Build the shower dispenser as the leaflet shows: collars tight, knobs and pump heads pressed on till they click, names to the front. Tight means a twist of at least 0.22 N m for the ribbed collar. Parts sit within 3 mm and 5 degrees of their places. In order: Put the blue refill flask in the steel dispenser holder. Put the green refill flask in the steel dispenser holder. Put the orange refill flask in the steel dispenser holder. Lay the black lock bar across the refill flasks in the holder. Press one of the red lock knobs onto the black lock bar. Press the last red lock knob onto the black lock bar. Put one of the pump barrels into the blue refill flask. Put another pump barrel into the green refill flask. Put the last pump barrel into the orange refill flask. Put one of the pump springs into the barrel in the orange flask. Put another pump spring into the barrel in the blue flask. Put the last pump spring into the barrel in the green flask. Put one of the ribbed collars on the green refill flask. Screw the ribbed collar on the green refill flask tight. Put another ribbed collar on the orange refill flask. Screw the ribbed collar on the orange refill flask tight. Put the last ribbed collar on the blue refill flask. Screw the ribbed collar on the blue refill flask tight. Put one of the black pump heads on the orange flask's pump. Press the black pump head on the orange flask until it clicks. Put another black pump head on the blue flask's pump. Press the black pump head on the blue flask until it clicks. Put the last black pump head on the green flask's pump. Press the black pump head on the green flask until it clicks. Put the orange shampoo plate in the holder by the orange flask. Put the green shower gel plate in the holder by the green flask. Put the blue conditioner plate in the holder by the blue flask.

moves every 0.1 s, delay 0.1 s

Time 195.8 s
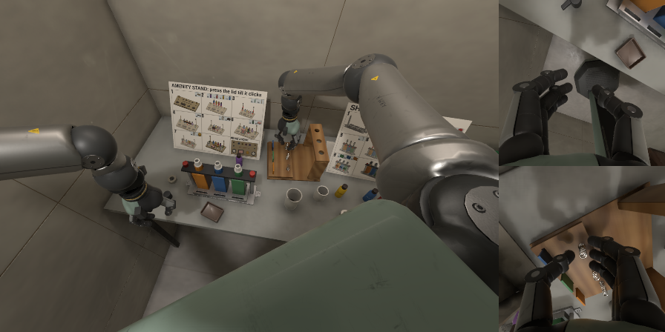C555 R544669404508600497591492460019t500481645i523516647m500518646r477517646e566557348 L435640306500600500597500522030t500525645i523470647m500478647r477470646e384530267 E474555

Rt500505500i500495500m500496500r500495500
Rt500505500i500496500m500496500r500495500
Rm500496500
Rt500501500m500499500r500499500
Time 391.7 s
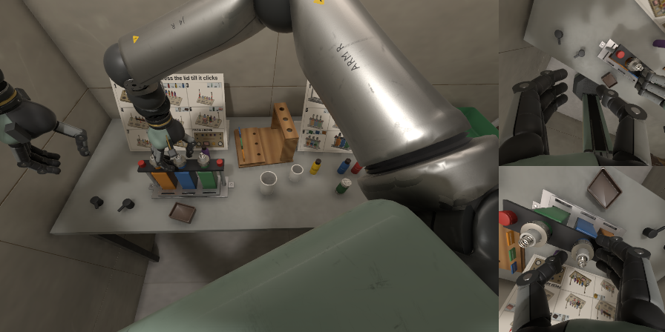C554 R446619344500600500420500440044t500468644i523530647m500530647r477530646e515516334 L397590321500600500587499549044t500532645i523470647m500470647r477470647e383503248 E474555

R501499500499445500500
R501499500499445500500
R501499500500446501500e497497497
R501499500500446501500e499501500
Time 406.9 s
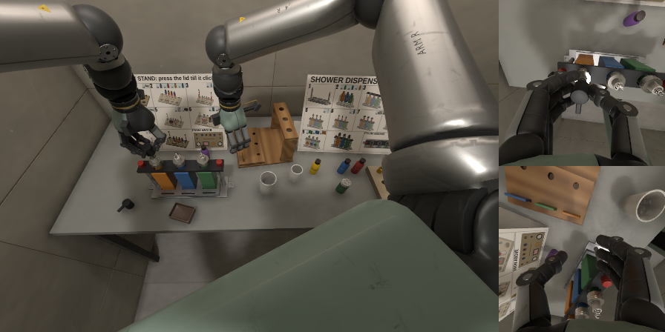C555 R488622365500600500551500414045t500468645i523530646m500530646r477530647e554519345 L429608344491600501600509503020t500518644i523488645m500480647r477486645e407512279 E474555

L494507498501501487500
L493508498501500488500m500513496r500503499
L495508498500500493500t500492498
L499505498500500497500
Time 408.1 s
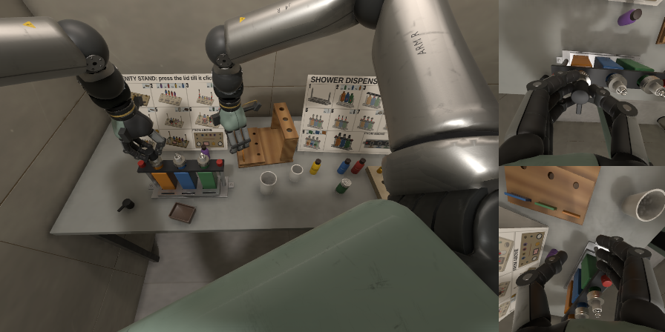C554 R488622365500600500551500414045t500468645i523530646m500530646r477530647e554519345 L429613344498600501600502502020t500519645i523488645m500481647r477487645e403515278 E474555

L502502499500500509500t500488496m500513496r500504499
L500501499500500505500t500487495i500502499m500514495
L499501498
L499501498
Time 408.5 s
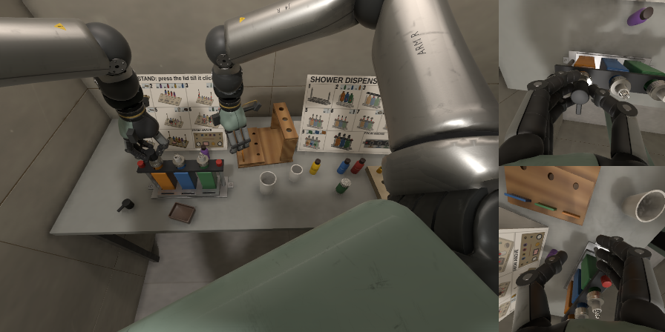C555 R488622365500600500551500414045t500468645i523530646m500530646r477530647e553519345 L429614344489599501599511502020t500518645i523490644m500481647r477487645e406515280 E474555

hold
hold
L500501499500500499500t500485494i500502500m500516495r500506498
L500502499501500498500t500481492i500504499m500518494r500508497
L499504499t500480491i500504498m500519493r500509496
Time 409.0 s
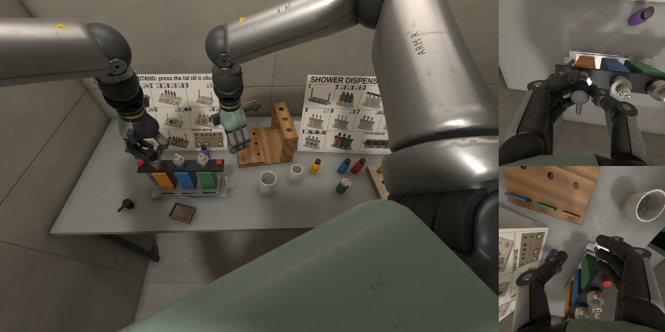C554 R488622365500600500551500414045t500468645i523530646m500530646r477530647e553519345 L429614344490599501599510502020t500518645i523490644m500480647r477487645e406515280 E474555

L499506498i500504498m500520492r500510496
L500507498m500521492
L500507499
L499508499
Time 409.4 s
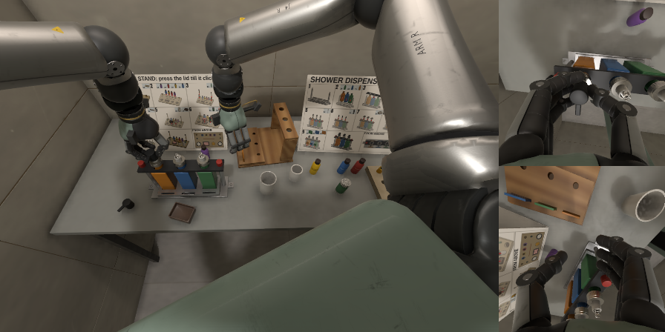C554 R488622365500600500551500414045t500468645i523530646m500530646r477530647e553519345 L429615344491600502600509502019t500516644i523495642m500480647r477488645e405515280 E474555

hold
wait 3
L500503499t500490497m500511497r500505499
L500501498t500501500m500501500r500501500
Li500499500m500499500r500499500
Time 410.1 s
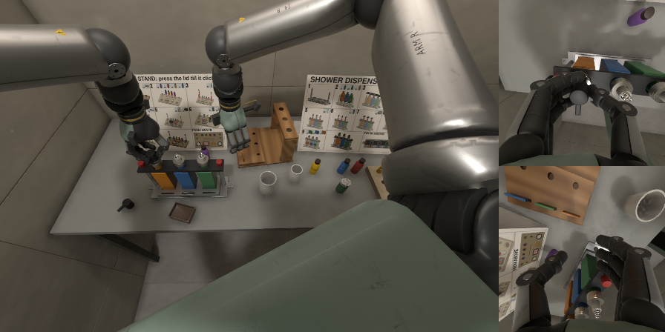C554 R488622365500600500551500414045t500468645i523530646m500530646r477530647e553519345 L429616344491600502600509502020t500517644i523495642m500479647r477487645e405516280 E474555

L499501499
Lt500500499i500498500r500499500
Lt500501500i500498500m500499500r500499500
Lt500505500i500494501m500496500r500495500
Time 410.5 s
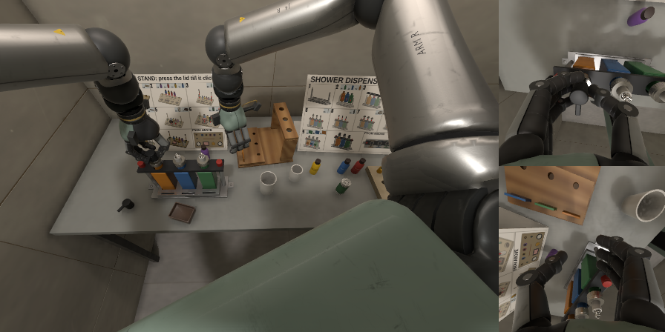C554 R488622365500600500551500414045t500468645i523530646m500530646r477530647e553519345 L429616344491600502600509502023t500519644i523494642m500478647r477485645e405516280 E474555

Lt500510500i500485503m500492499r500488500
Lt500511501i500483504m500494499r500487501
Lt500507500i500486503m500497499r500492501
Lt500503501i500492502m500501500
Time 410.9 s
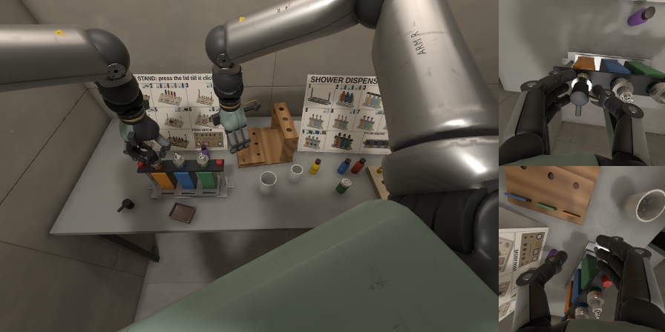C555 R488622365500600500551500414045t500468645i523530646m500530646r477530647e554519345 L429616344491600502600509502039t500528645i523478646m500471646r477474646e405516280 E474555

hold
Li500498500
hold
Li500499500
L499500498
hold
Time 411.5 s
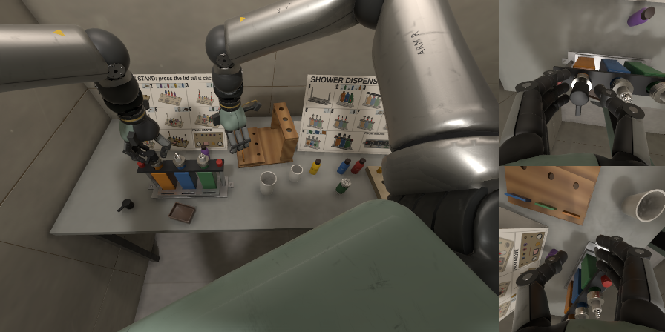C555 R488622365500600500551500414045t500468645i523530646m500530646r477530647e554519345 L429616344491600502600509502039t500529645i523474646m500473647r477473646e405516280 E474555

hold
hold
L500488499t500496499i500503500m500503500r500503500
L499478498500500499500t500497499i500501500m500501500r500500501
L492478496500500497500t500491497i500504499m500504499r500503499
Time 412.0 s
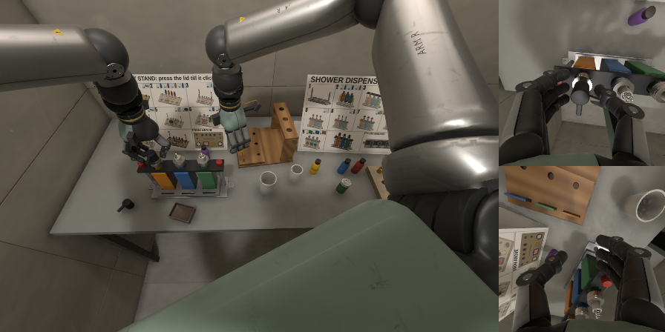C555 R488622365500600500551500414045t500468645i523530646m500530646r477530647e554519344 L429613344491600502600509502036t500528645i523475646m500474647r477474646e405513278 E474555

L484485494499500494500t500498500i500502500m500502500r500502500
L482496494498500494500t500498500m500502500
L486505496498500496500t500493498i500504499m500504499r500505499
L493508498499500498500t500501501i500500501m500501500r500501500
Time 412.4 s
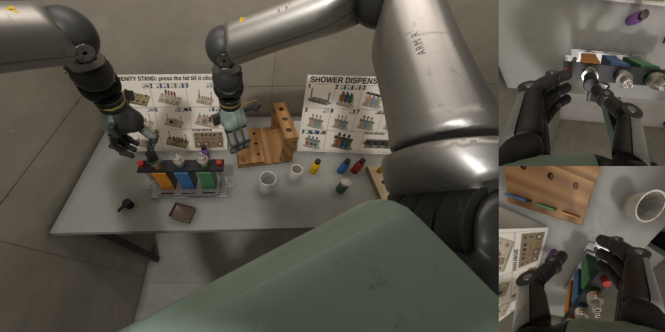C554 R488622365500600500551500414045t500468645i523530646m500530646r477530647e554519345 L423609342498600500600502502030t500524644i523477646m500476646r477476646e399513275 E474555

L498507498500500499500t500498500i500501500m500502500r500501500
L500507498t500505503i500499501m500499501r500499501
L499507498t500506503
Lt500507503
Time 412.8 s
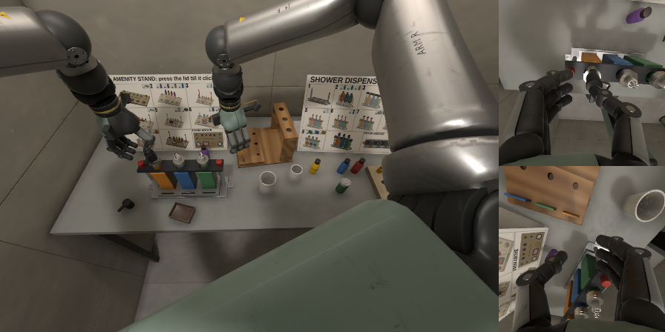C554 R488622365499600500551500414045t500468645i523530646m500530646r477530647e553519345 L422610343501600500600499502026t500521643i523478647m500478646r477477646e398514275 E474555

hold
L498506498t500507502i500498500m500498500r500498500
L499496498t500511502i500495500m500495500r500495500
L499486498500498502500t500513502i500494500m500494500r500494500
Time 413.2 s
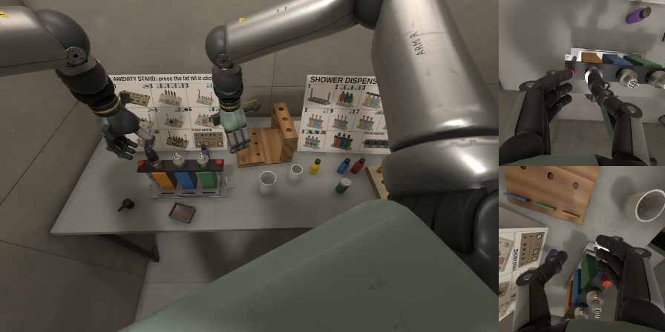C554 R488622365500600500551500414045t500468645i523530646m500530646r477530647e553519345 L422609343501600500600499502031t500525645i523476647m500476647r477476647e398514274 E474555

L498480496500490501500t500508501
L494481493500480500500t500500499r500498500
L491490491500474500500t500497499e495498495
L489497491499470500500e496496494
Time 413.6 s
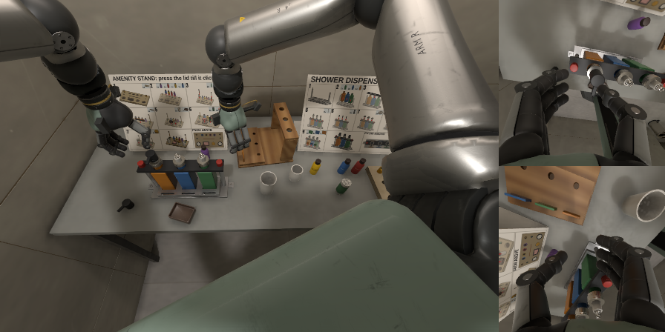C555 R488622365500600500551500414045t500468645i523530646m500530646r477530647e554519345 L420602341500600500597499523045t500533646i523471647m500471647r477471647e396511271 E474555

L488499491499468499500e495499495
L489500492499468499500e491505495
L489502491499468499500t500499500e492504495
L489504491499468500500e494501495
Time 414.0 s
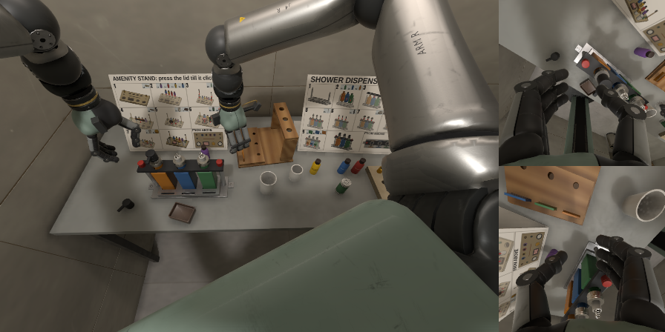C555 R488622365500600500551500414045t500468645i523530646m500530646r477530647e554519345 L415603337502600499576499565043t500532645i523471647m500471647r477471647e393511268 E474555

L489508491499468500500e492506496
L489514491499468500500e489513497
L488518491499468500500
L488519492499468499500
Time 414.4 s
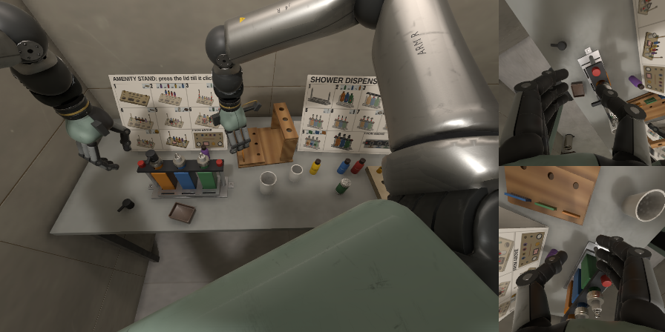C554 R488622365500600500551500414045t500468645i523530646m500530646r477530647e554519345 L410607334502600498537501593042t500531645i523471647m500471647r477471647e388515265 E474555

L489520491499468499500
L489521491499469500500
L489523491498469500500
L489525491498468500500
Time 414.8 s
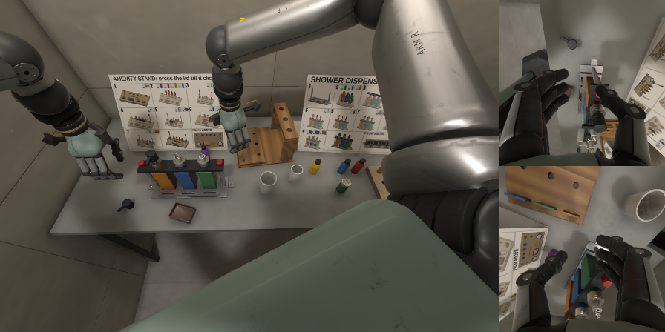C554 R488622365500600500551500414045t500468645i523530646m500530646r477530647e554519345 L405617331504600498490502599042t500531645i523471647m500471647r477471647e383524263 E474555

L489529491498468501500
L489533491499468500500
L489535492499468500500e493523498
L489535491498468500500
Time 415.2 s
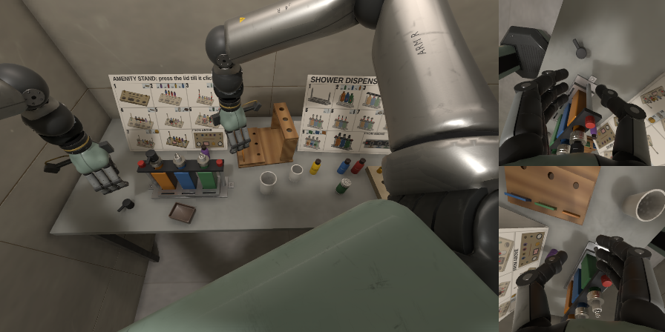C554 R488622365500600500551500414045t500468645i523530646m500530646r477530647e554519345 L400630327505600497444505583042t500531645i523471647m500471647r477471647e378534261 E474555

L490534492498470501500
L491531493499474501500
L494525495499481500500
L497517496500490500500
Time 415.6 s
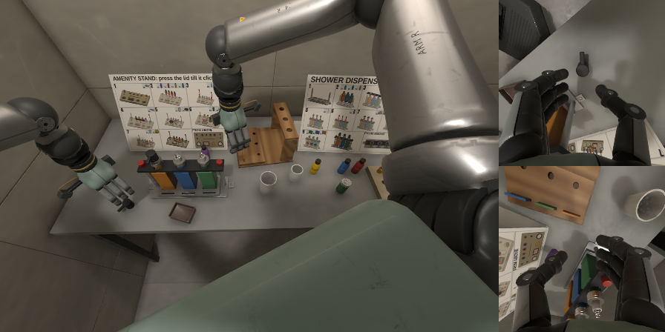C554 R488622365500600500551500414045t500468645i523530646m500530646r477530647e554519345 L396643325506600497417507555042t500531645i523471647m500471647r477471647e377541261 E474555

L499510498500496500500
L500504498
L501501499
hold
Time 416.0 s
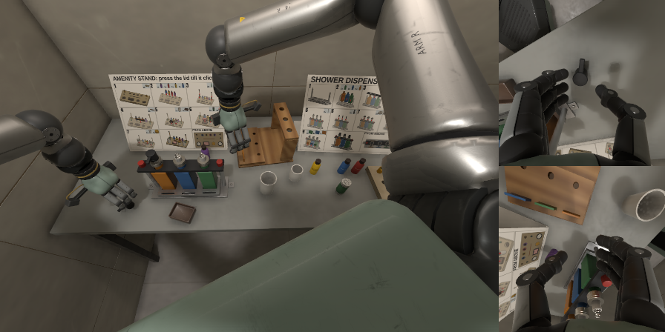C554 R488622365500600500551500414045t500468645i523530646m500530646r477530647e554519345 L395649324506600496412507546042t500531645i523471647m500471647r477471647e376545261 E474555

hold
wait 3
L501498500
hold
hold
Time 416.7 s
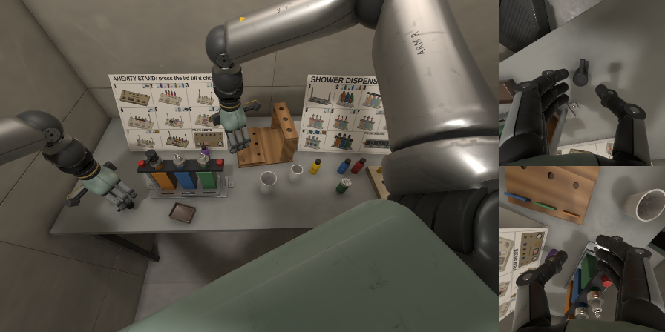C554 R488622365500600500551500414045t500468645i523530646m500530646r477530647e554519345 L395649324506600497412507547042t500531645i523471647m500471647r477471647e376545261 E474555

hold
L503509500500501500500
L505519502500502501500
L504522501
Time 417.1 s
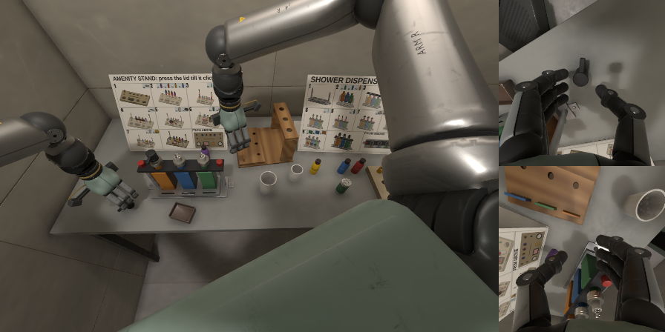C554 R488622365500600500551500414045t500468645i523530646m500530646r477530647e554519345 L396653325506600496412507548042t500531645i523471647m500471647r477471647e378547263 E474555

L502518500501501500500
L501510499
L500503498
hold
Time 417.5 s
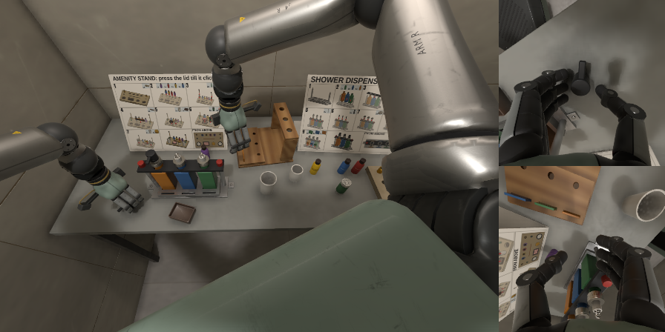C554 R488622365500600500551500414045t500468645i523530646m500530646r477530647e554519345 L396659325506600497413507549042t500531645i523471647m500471647r477471647e378550263 E474555

hold
Lt500498500i500502500m500502500r500502500
Lt500494500i500506500m500506500r500506500
Lt500491500i500509500m500509500r500509500
Lt500489500i500511500m500511500r500511500
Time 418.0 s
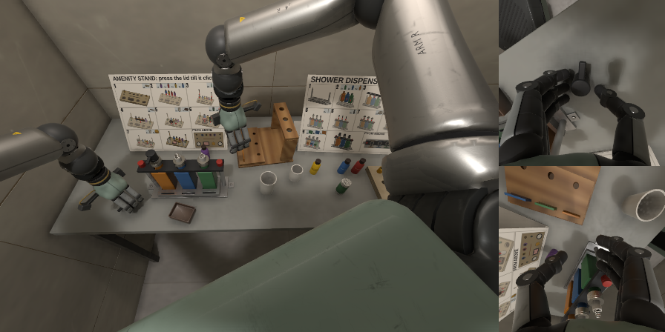C554 R488622365500600500551500414045t500468645i523530646m500530646r477530647e554519345 L396659325506600497413507549033t500527645i523476647m500476647r477476647e378550263 E474555

Lt500488500i500512500m500511500r500511500
Lt500497499i500502499m500502499r500502499
Lt500494498i500503499m500503499r500502499
Lt500490495i500503498m500506497r500503498
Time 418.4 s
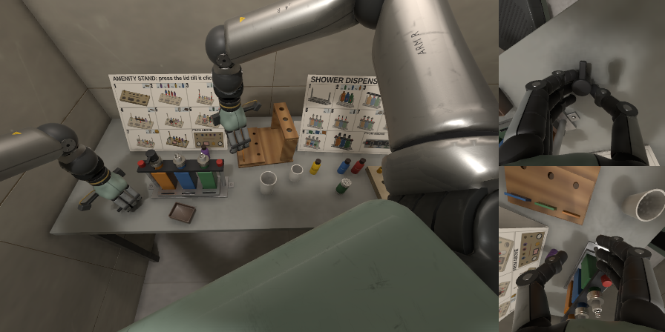C554 R488622365500600500551500414045t500468645i523530646m500530646r477530647e554519345 L396659325506600497413507549021t500520645i523484646m500481647r477484646e378550263 E474555

Lt500488495i500505498m500508497r500505498
Lt500489496i500506498m500510497r500505499
Lt500492498i500505499m500509498r500502500
Lt500493498
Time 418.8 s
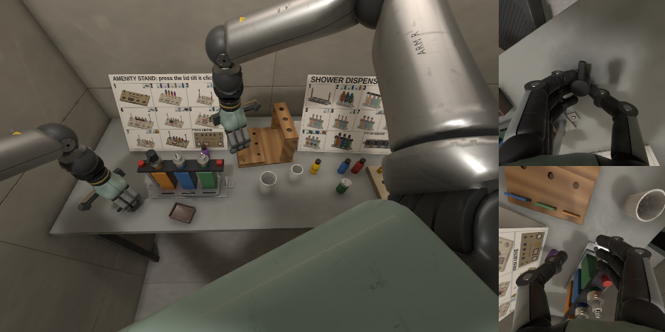C554 R488622365500600500551500414045t500468645i523530646m500530646r477530647e554519345 L396659325506600497413507549019t500517644i523484646m500481647r477488645e378550263 E474555

Lm500509497
L501497499
L501487500
L503476500500499500500
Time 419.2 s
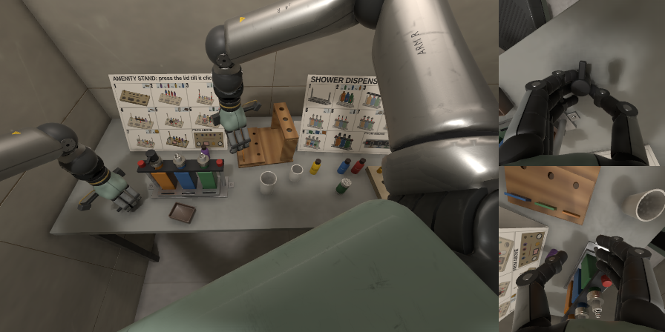C555 R488622365500600500551500414045t500468645i523530646m500530646r477530647e554519345 L396656325506600497413507549019t500518644i523485646m500481647r477488645e378549263 E474555

L508465501500498500500e500480500
L512458503500496500500
L515452505499495500500
L517452506499495500500t500491497i500505498m500510497r500501500e509469507
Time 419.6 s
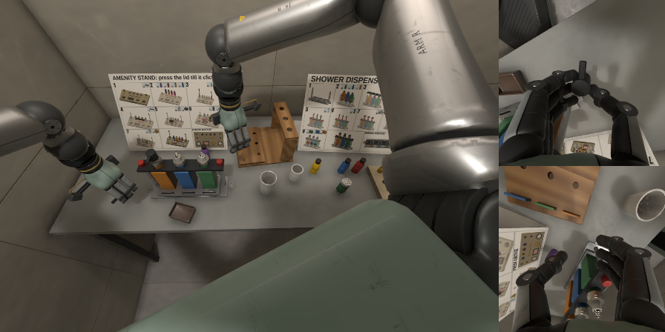C554 R488621365500600500551500414045t500468645i523530646m500530646r477530647e554519345 L401639327506600497410507544019t500518644i523485646m500481647r477488645e378539262 E474555

L519452506500495500500t500489496i500506497e512462507
L519453506500495500500t500491497i500505498e514463506
L522454506500494500500t500493497i500504498m500509497r500499500e517465507
L525455508500493500500i500504499e519468508
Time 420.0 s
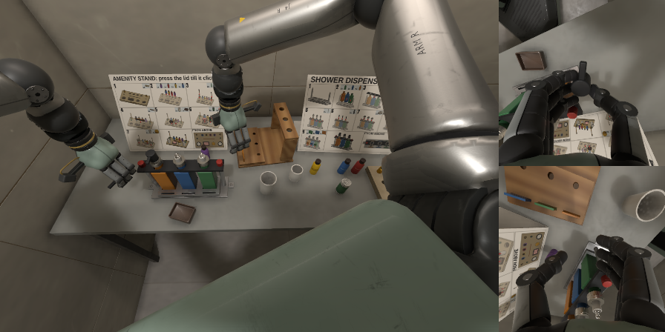C554 R488622365500600500551500414045t500468645i523530646m500530646r477530647e554519345 L409619330506600498407506537019t500518644i523485646m500481647r477489645e383523263 E474555

L526456509499492500500e522469509
L528459509499492499500e524470509
L533467512500490499500e524479512
L539477514500488500500e528484517
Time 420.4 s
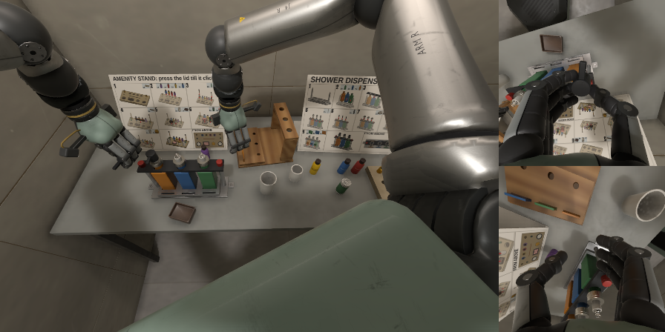C554 R488622365500600500551500414045t500468645i523530646m500530646r477530647e554519345 L421602335507600498403507524019t500518644i523485646m500481647r477488645e392511267 E474555

L543489516500487500500e529492521
L545499517500486499500e528503524
L543508515500487499500t500491497i500505498r500501500
L537514512500489499500t500489497i500506498m500510497
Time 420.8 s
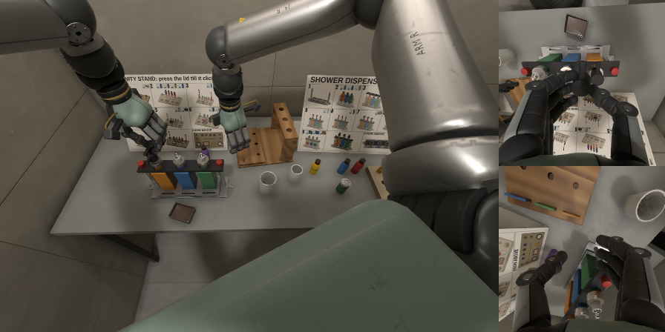C555 R488622365500600500551500414045t500468645i523530646m500530646r477530647e553519345 L440601342507600499400507504019t500518644i523485646m500481647r477488645e404510276 E474555

L522516507500493500500t500491497i500505498
L509516502t500493498i500504499m500509497
L502510499r500499500
L500505498501500499500
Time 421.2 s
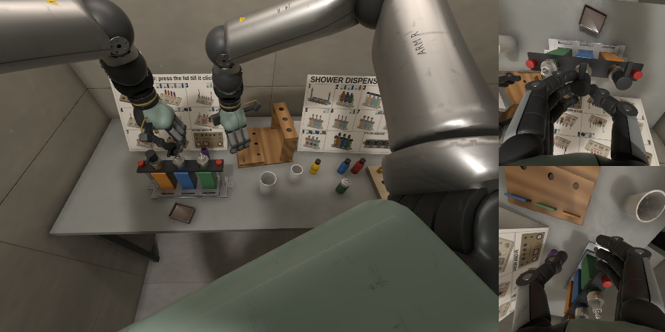C555 R488622365500600500551500414045t500468645i523530646m500530646r477530647e553519344 L447607344507600499400507497019t500518645i523485646m500481647r477489645e407515281 E474555

hold
L500500499
hold
hold
